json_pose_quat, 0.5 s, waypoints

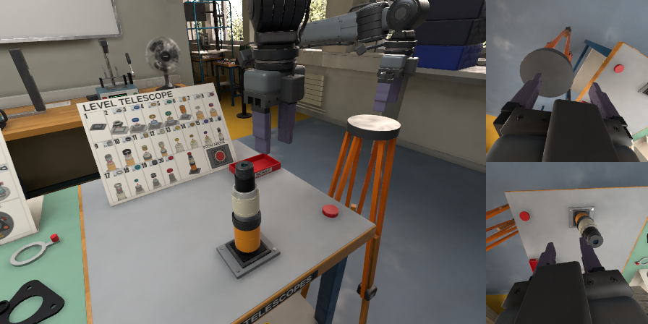R 418 -234 1093, 1 0 -100, -10 -99 0, 49. L 487 184 1078, 0 0 -100, 0 -100 0, 94. Base. Camera 653 -564 1272, -61 63 -48, 74 68 -4
{"right": {"position": [0.418, -0.234, 1.093], "rotation": [0.001, -0.999, 0.052, -0.003], "gripper": 0.049}, "left": {"position": [0.487, 0.184, 1.078], "rotation": [0.000, -1.000, 0.000, 0.000], "gripper": 0.094}, "base": [0.000, 0.000, 0.000]}

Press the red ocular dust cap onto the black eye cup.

{"right": {"position": [0.463, -0.097, 1.013], "rotation": [-0.001, -0.999, 0.053, -0.002], "gripper": 0.056}}
